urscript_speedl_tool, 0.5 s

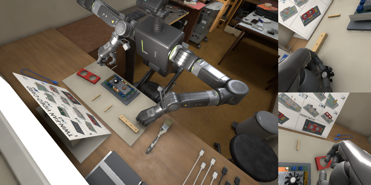R -134 559 588, 0 100 -1, -94 0 -35, 11, tips 17 28 106, 18 65 108, 7 44 74, -10 40 65, -21 40 59. L 95 720 326, 0 100 0, 97 0 24, 8, tips 17 -30 106, 18 -63 108, 7 -43 71, -10 -40 64, -21 -39 57. Base. Camera 1531, 7 81 58, 100 -9 0

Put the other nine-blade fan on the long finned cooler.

speedl(in_tool([-0.141, 0.147, -0.026, 0.00, 0.00, -0.75]), a=5) # right
rq_move(225) # right
set_thumb([0.000, 0.000, 0.000]) # right
set_index([0.000, 0.000, 0.000]) # right
set_middle([0.000, 0.000, 0.002]) # right
set_ring([0.000, 0.000, 0.000]) # right
set_little([0.000, -0.002, 0.001]) # right
speedl(in_tool([0.017, -0.007, -0.063, 0.00, 0.00, -0.08]), a=5) # left
rq_move(255) # left
set_thumb([0.000, 0.000, 0.000]) # left
set_index([0.000, 0.000, 0.000]) # left
set_middle([0.000, 0.000, -0.011]) # left
set_ring([0.000, 0.000, -0.010]) # left
set_little([0.000, -0.002, -0.008]) # left
set_base([0.000, 0.000, 0.000])
